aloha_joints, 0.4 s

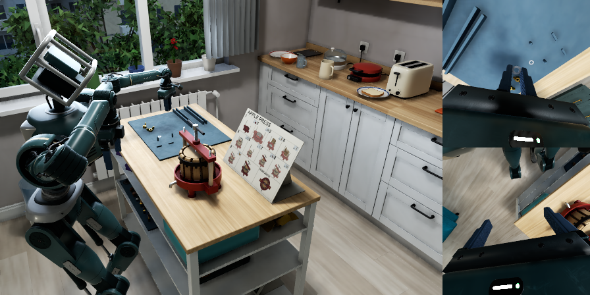R joints 127 48 -82 131 -48 99 -92, 248 -151 360, -1 0 -100, -1 100 0, 110. L joints 102 93 -101 63 -91 90 -56, 301 711 167, 1 1 -100, -43 -90 -1, 18. Torso joints 379. Base. Camera 631 -1225 1000, -1 87 -49, 100 1 -1
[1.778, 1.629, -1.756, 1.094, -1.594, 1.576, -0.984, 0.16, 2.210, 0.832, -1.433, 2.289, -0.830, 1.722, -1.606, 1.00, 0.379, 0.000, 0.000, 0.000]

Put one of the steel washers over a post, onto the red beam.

[1.799, 1.627, -1.637, 1.419, -1.616, 1.727, -0.712, 0.00, 2.210, 0.832, -1.432, 2.289, -0.830, 1.722, -1.606, 1.00, 0.380, 0.000, 0.000, 0.000]
